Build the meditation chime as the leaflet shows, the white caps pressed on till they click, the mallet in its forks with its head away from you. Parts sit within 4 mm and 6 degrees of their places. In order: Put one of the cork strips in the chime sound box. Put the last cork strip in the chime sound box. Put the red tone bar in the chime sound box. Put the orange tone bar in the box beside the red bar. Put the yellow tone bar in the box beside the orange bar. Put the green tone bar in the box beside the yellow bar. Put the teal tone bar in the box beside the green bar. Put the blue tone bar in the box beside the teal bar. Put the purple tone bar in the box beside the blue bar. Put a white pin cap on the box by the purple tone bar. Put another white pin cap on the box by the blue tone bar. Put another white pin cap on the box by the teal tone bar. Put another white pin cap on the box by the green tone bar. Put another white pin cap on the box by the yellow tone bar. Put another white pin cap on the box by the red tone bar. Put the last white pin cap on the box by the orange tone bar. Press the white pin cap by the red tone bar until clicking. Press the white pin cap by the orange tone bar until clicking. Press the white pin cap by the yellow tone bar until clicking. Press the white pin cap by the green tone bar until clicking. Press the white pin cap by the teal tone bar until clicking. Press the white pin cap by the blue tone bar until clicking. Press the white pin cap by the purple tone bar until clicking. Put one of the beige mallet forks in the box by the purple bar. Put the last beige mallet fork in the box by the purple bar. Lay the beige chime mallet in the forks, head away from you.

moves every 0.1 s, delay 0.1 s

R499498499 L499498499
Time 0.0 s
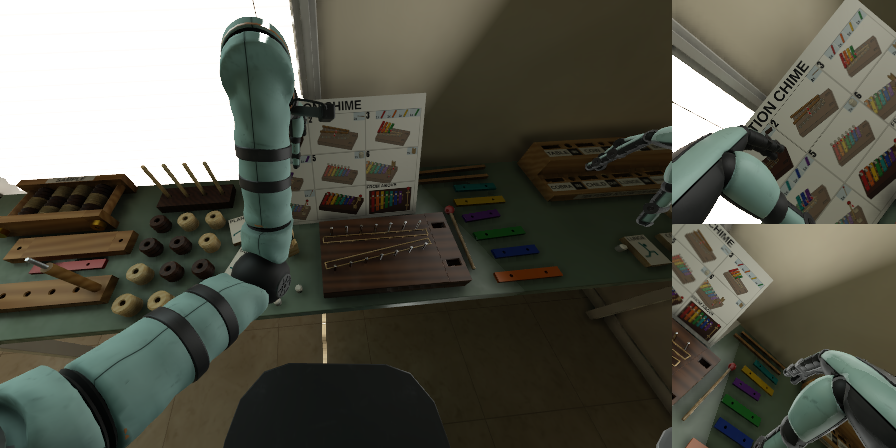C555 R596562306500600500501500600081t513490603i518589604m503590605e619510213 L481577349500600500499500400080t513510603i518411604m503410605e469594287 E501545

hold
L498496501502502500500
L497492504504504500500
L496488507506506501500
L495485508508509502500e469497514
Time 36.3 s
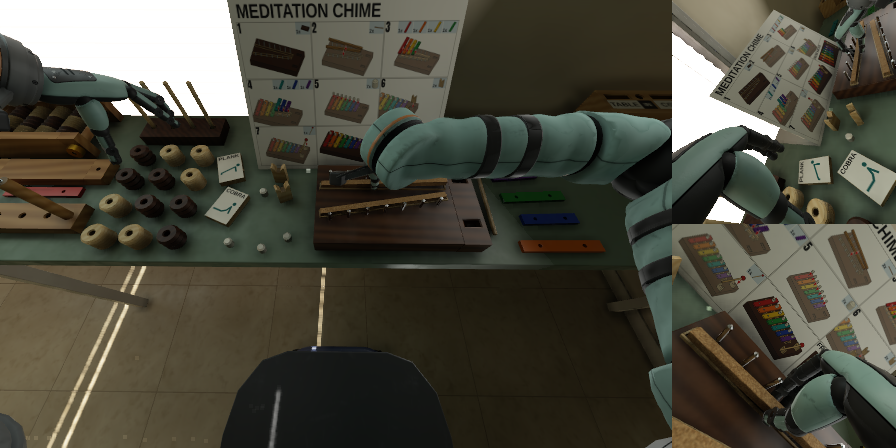C562 R519599327503600500505499600008t513528605i518548606m503549605e591552294 L426567323500600500442500419080t513510603i518411604m503410605e370532244 E501545

hold
hold
R501500499t501507498i500496498
Rt500502500i500499500m500499500
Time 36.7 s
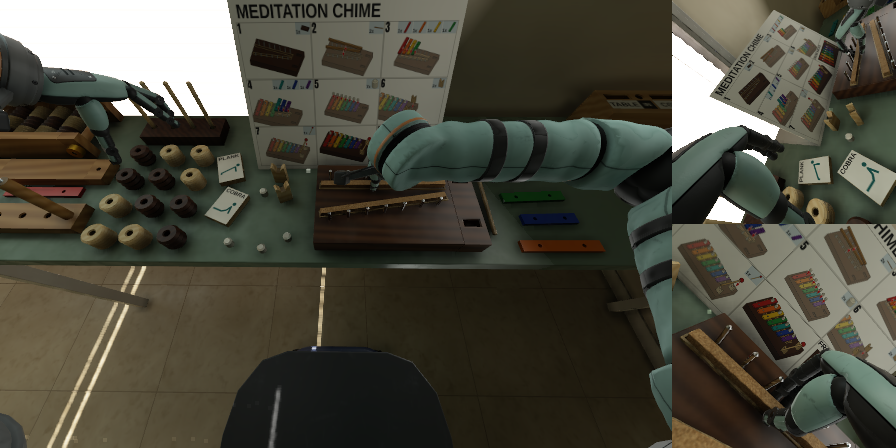C562 R519599327500600500506500600008t512528605i518548606m503549605e592553293 L426567323500600500442500419080t513510603i518411604m503410605e370532244 E501545

Rt500499500i500501500m500501500
Rt500499500i500501500m500502500
Rt500498500i500502500m500503500
Rt500498500i500503500m500504501
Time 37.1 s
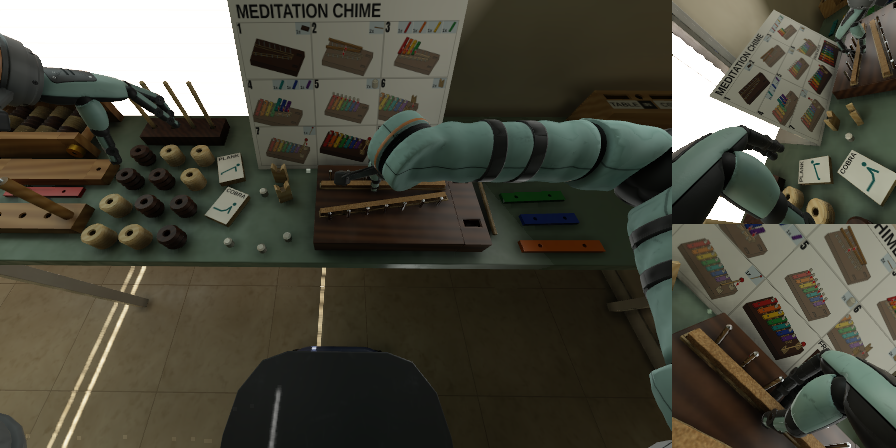C562 R519599327500600500506500600011t512525606i518549606m503550604e592553293 L426567323500600500442500419080t513510603i518411604m503410605e370532244 E501545

Rt500495500i500508500m500507501
Rt500497499i499509499m500507501
Rt501499499i500506499
Ri500501499m500501500
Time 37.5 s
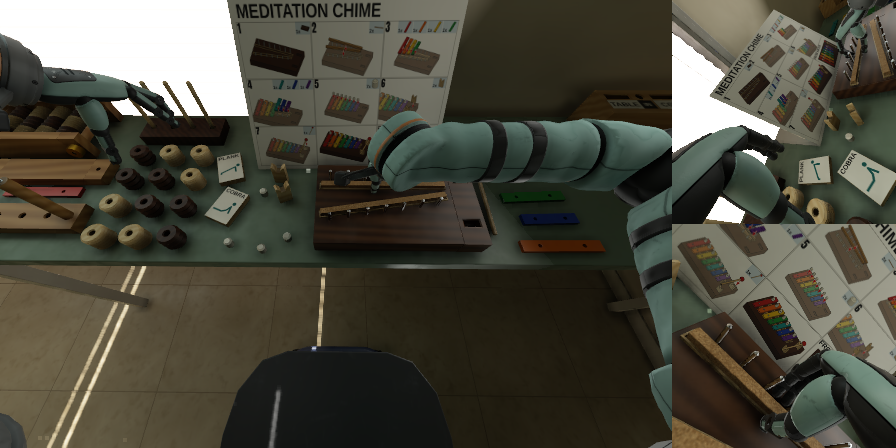C562 R519600327500600500506500600022t512522605i518557605m503557606e592553293 L426567323500600500442500419080t513510603i518411604m503410605e370532244 E501545

Rm500498500
Rt500501500i500498500
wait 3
E502499
E517495
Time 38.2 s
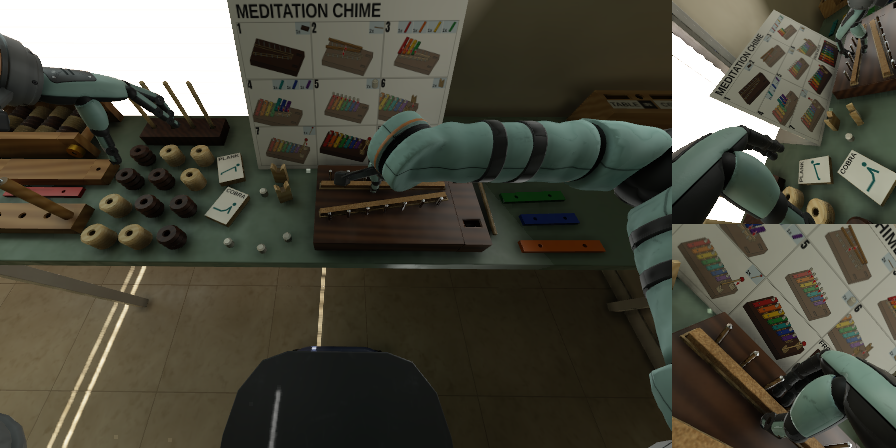C562 R519600327500600500506500600019t513524605i518555605m503555606e592553293 L426567323500600500442500419080t513510603i518411604m503410605e370532244 E501545

E545487
E579477
E608468
E626462
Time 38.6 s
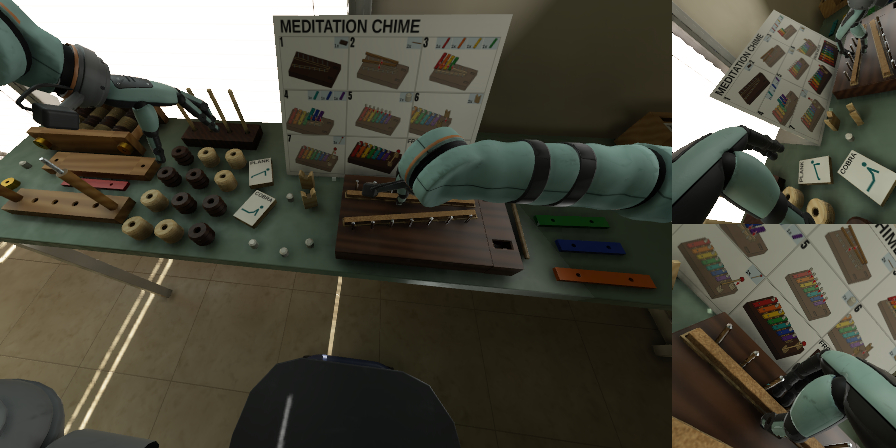C557 R539601320500600500527500596019t513524605i518555605m503555606e603554271 L447569335500600500426500433080t513510603i518411604m503410605e376533271 E513542

E629462
E616466
E589474
E554484
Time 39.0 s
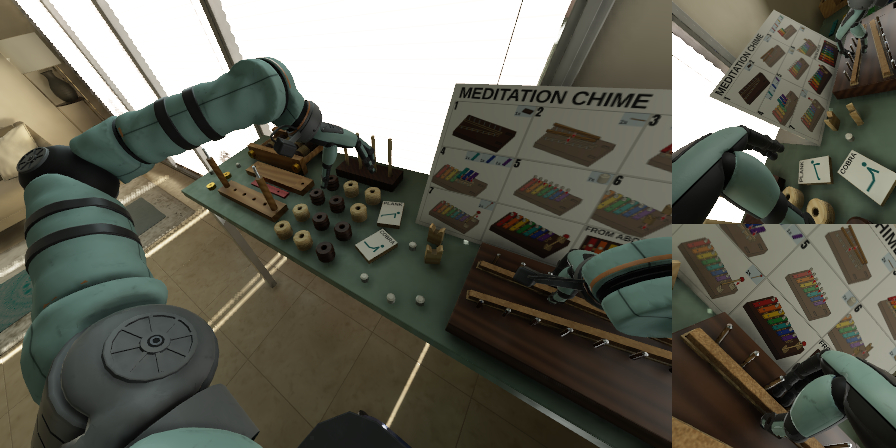C542 R581605283500600500575500566019t513524605i518555605m503555606e608559207 L512573346500600500401500484080t513510603i518411604m503410605e417537330 E547532

hold
hold
hold
hold
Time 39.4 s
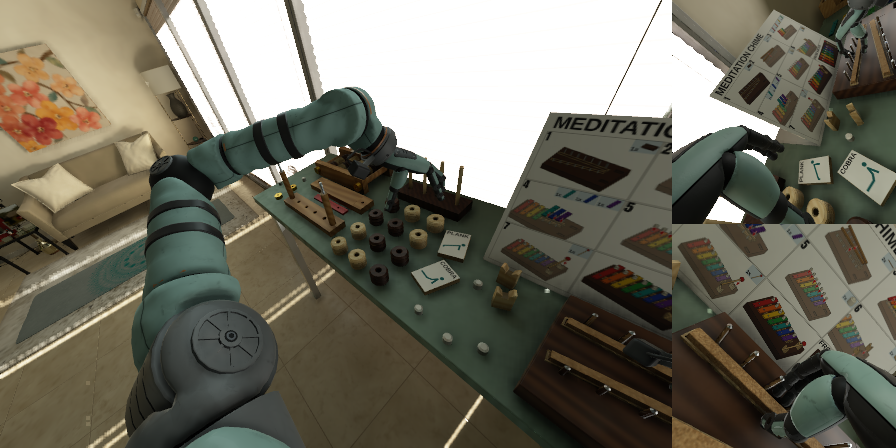C539 R585606275500600500580500559019t513524605i518555605m503555606e605559197 L522574344500600500400500493080t513510603i518411604m503410605e426538337 E552530

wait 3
Li499500500m500506500
Li498500500m500528495
Li496500500m501547477
Li496500500m501544463
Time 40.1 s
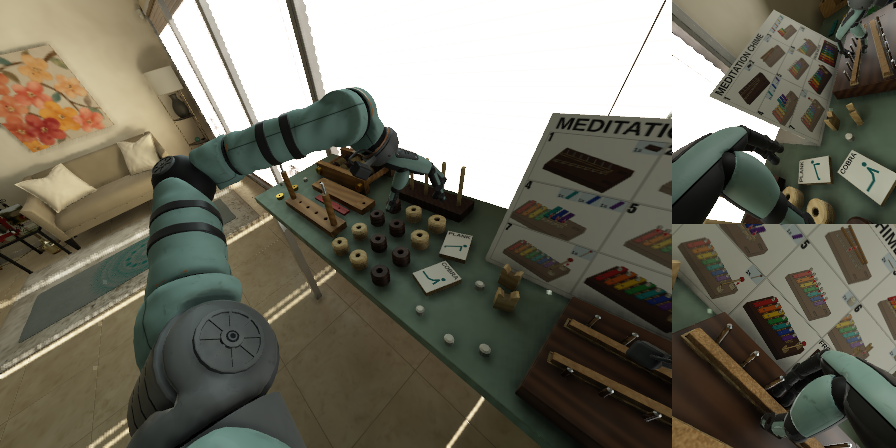C539 R585606275500600500580500559019t513524605i518555605m503555606e605559197 L522574344500600500400500493073t513510603i516411604m502438600e426538337 E552530

Lm503525466
Lm502508480
Lm500502493
Lm500501495
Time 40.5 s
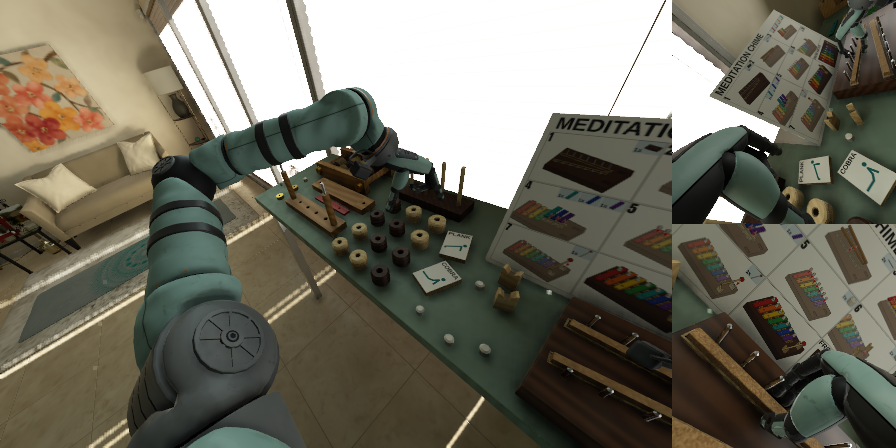C539 R585606275500600500580500559019t513524605i518555605m503555606e605559197 L522574344500600500400500493060t513511603i513412604m505463566e426538337 E552530

Rt500497500i500502500m500502500 L499497499t500498501i500503501
R499495499t500492500i500508500m500508500 L495489504500498500500t500492501i500509501
R499491499 L489482512500495500500t500488501i500512501
R500488499 L480488524500492500500t500488501i500511500
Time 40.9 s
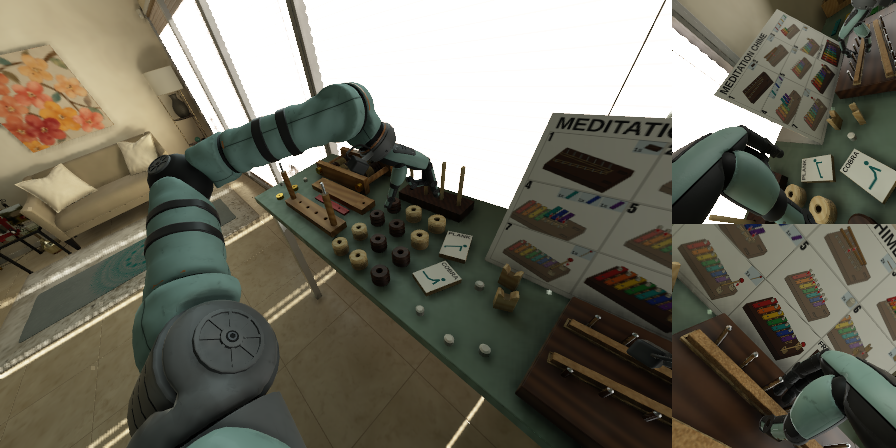C539 R585605275500600500580500559030t513518605i518561605m503561606e605558197 L520570347500600499401500489050t513505604i513421607m505464563e424536336 E552530

R500486498 L473499535500489500500
R499484498 L470505539501487500500t500494499i500506499
R501483497500499500500 L470508539501487500500t500497498i500510499
R506482489500497500500 L470509539500488500500t500493499i500511500
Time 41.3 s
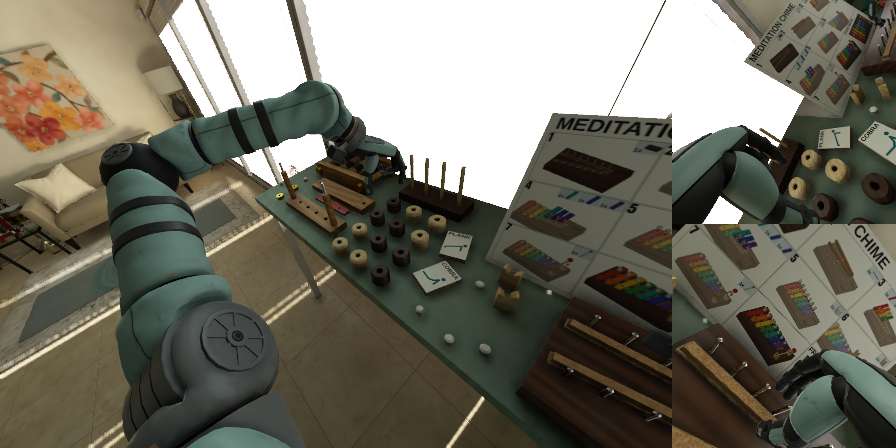C539 R585598275500600500580500560035t513516605i518563605m503563606e606554197 L508572364501600499404501471035t513495605i513431605m505464563e418526328 E552530

R512480479500495500500 L470508539500488501500t500490500i500512500
R520480468500489500500e506499451 L470508538501487501500t500489500i500504500
R525481459500484500500 L470508538501487501500t500489500i500505500
R526482455500482500500 L470508538501487501500t499500500i500502500
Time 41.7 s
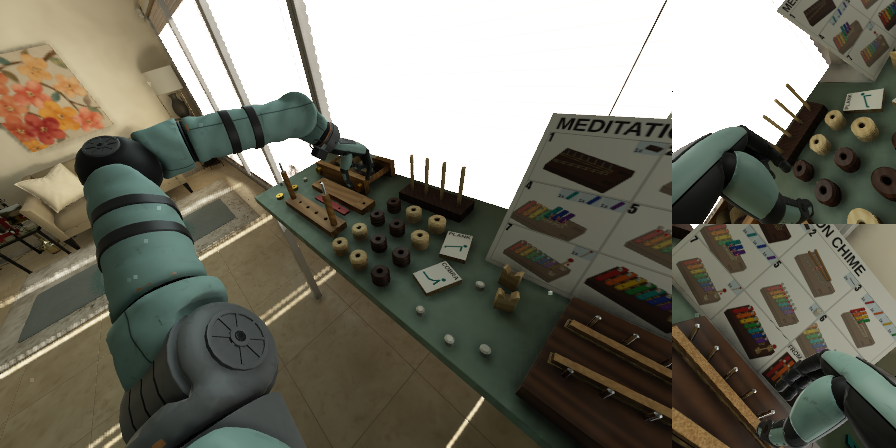C539 R593590262500600500569500572035t513516605i518563605m503563606e608552176 L494577382500600499411500454019t513484605i513440605m505464563e417524326 E552530

R526483455500482500500 L470509538501487500500t500495499i501511498m500500499
R527483456499482500500 L470509539501488500500t500499500i500502500m500499500
R527483456499481500500 L470510539501490501500t500495500i499500500m500499500
R526483456500481501500 L470512539501494501500t500495499i500503499m500499500
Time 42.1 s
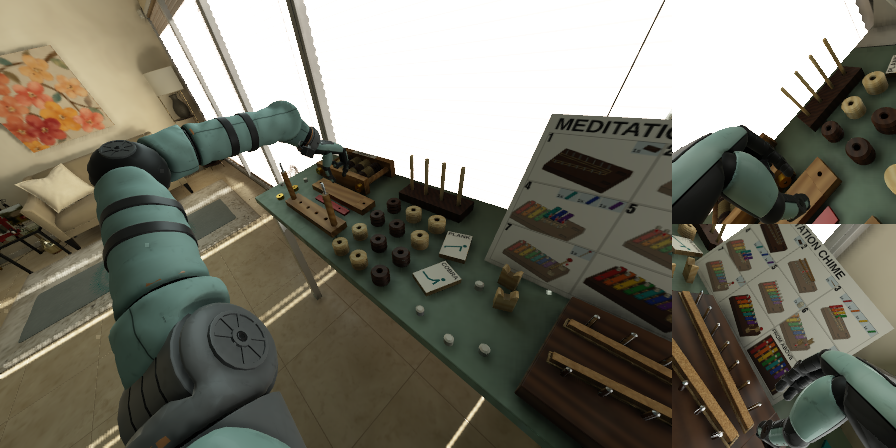C539 R605583242500600500546500589035t513516605i518563605m503563606e600545147 L481581400500600500421500439014t513481604i513445605m505463562e418529329 E552530

R525484458500483500500 L472514537t501485496i502514496m500500498
R521486466500488499500 L475522533t500498500i500501500m500501500
R516489475499492500500 L479532528t500502501i499494501
R508494486499496500500 L487541518t499506502i498490502
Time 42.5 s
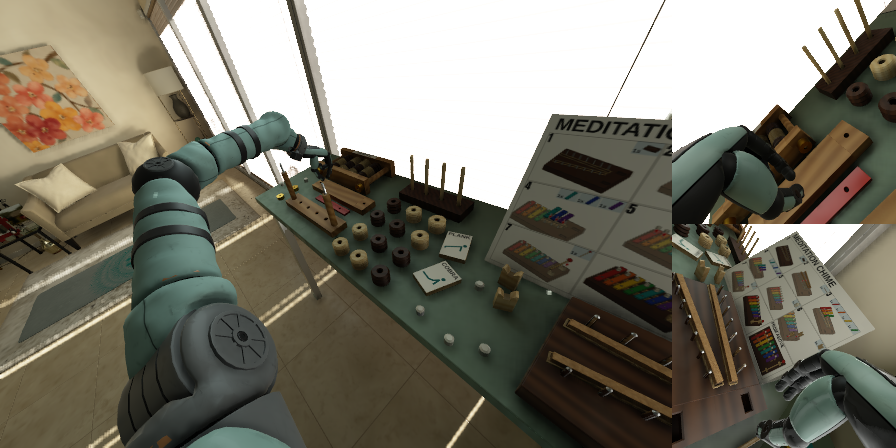C539 R614577228500600500528500596035t513516605i518563605m503563606e589536134 L470591416500600500422500437006t513475604i514449604m505464562e422540336 E552530

R502498495 L494544508
L498537502
L500527499
L500514498
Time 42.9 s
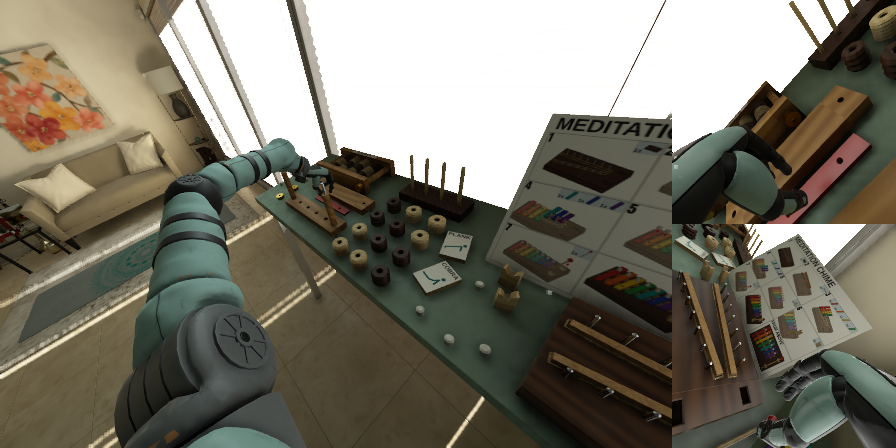C539 R615577226500600500528500596035t513516605i518563605m503563606e589535133 L468609418500600500422500437011t513478605i513444605m505464562e424549338 E552530

R500499498
hold
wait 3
R499499499 L500498498
R499500498 L501498498
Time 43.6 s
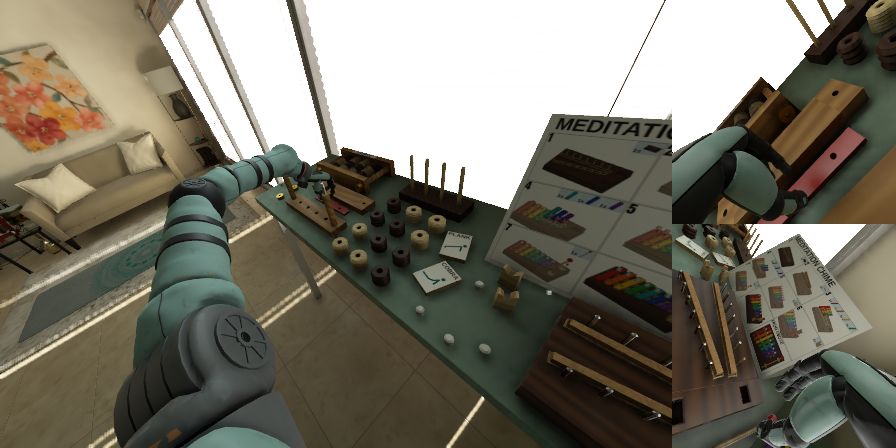C539 R615577226500600500528500596035t513516605i518563605m503563606e589535133 L468610418500600500422500437011t513478605i513444605m505464562e424550338 E552530

hold
hold
hold
L499499499
L498501498500499500500
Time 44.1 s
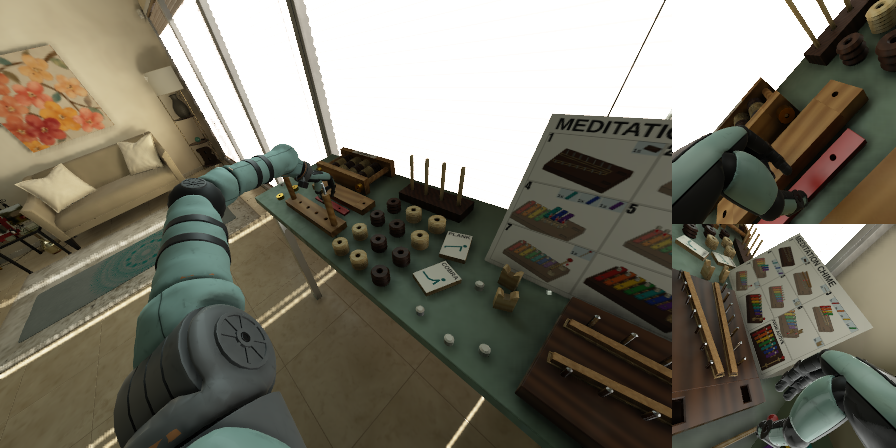C539 R615578226500600500528500596035t513516605i518563605m503563606e588535133 L468610418500600500422500437011t513478605i513444605m505464562e424550338 E552530

L498503498
L499503499
L499504499
L499504498
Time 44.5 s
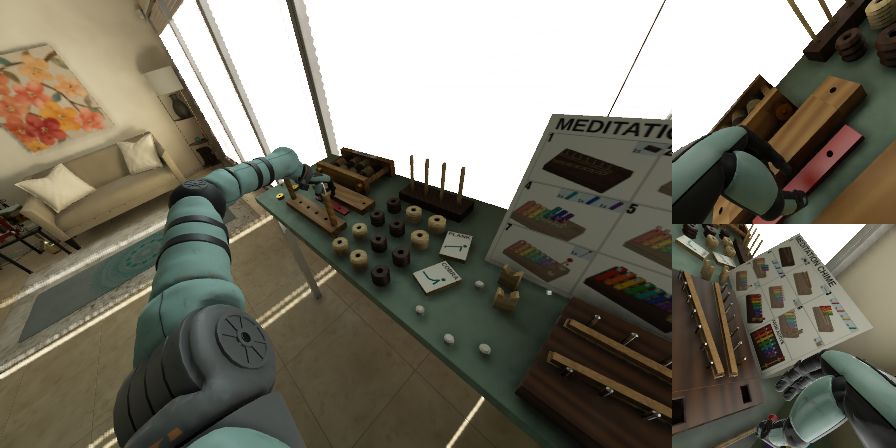C539 R615578226500600500528500596035t513516605i518563605m503563606e588535133 L468612418500600500423500437011t513478605i513444605m505464562e424551338 E552530

L499503498
L500502500
L502502501
L504502501
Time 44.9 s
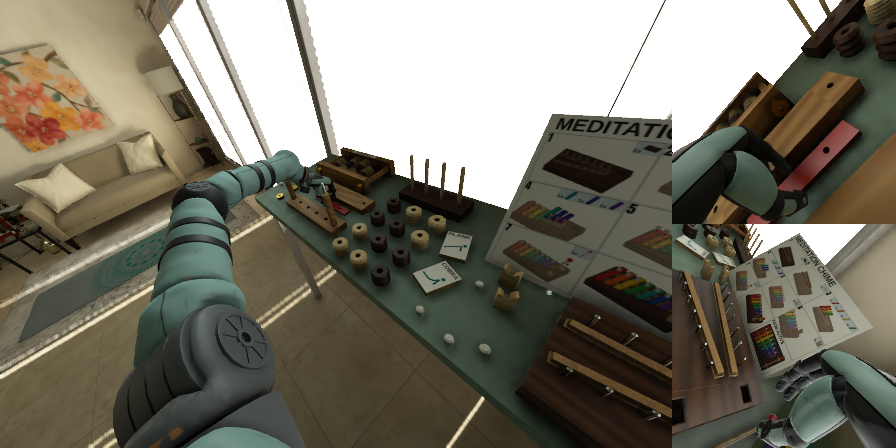C539 R615578226500600500528500596035t513516605i518563605m503563606e589535133 L468614418500600500423500437011t513478605i513444605m505464562e424552339 E552530

L504501502
L503499502
L504499502
L504499502i500498501
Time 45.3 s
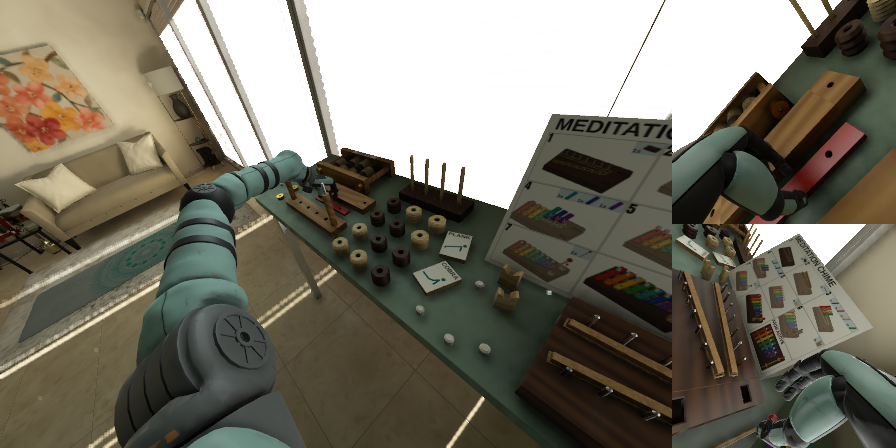C539 R615578226500600500528500596035t513516605i518563605m503563606e589535133 L470615420500600500423500437011t513478605i513445605m505464562e426554340 E552530

L502499501
Li500497501
L498498498
L496497496
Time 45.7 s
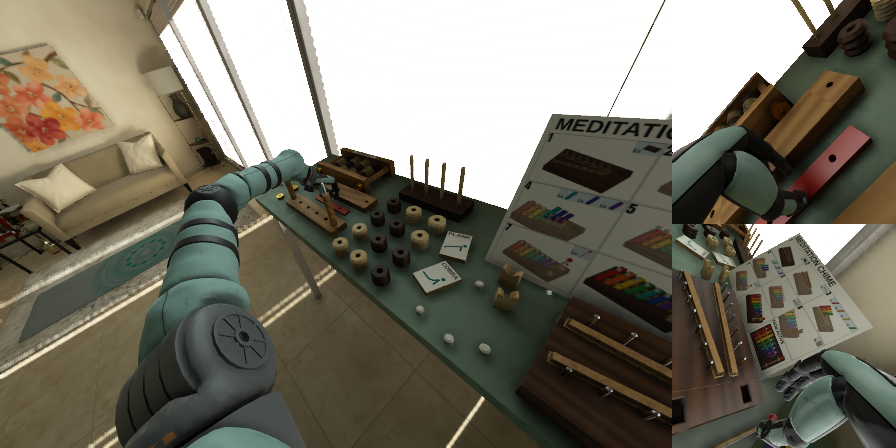C539 R615578226500600500528500596035t513516605i518563605m503563606e589535133 L470615420500600500423500437012t513478605i513443606m505464562e427555340 E552530

L495497495
Li500501500
L499497498
hold
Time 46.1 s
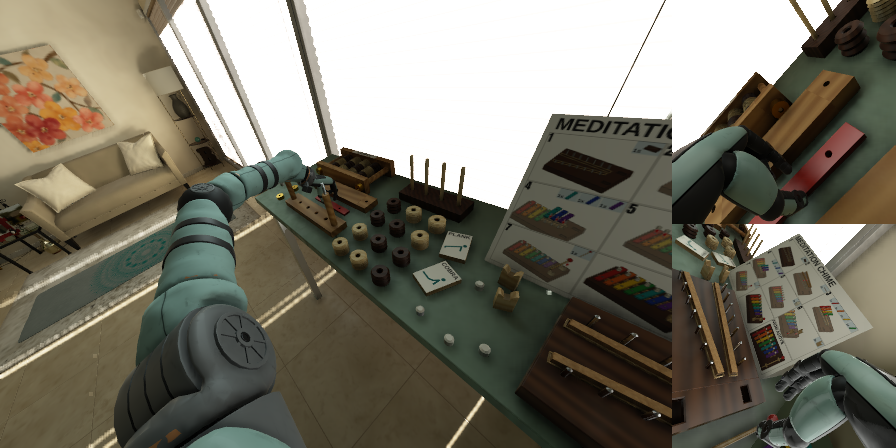C539 R615577226500600500528500596035t513516605i518563605m503563606e588535133 L469614419500600500423500437012t513478605i513443606m505464562e425553339 E552530

hold
Lt500501500i500499500
L499500498499500499500t500504500i500496500
L499502498
L499504498e504500502
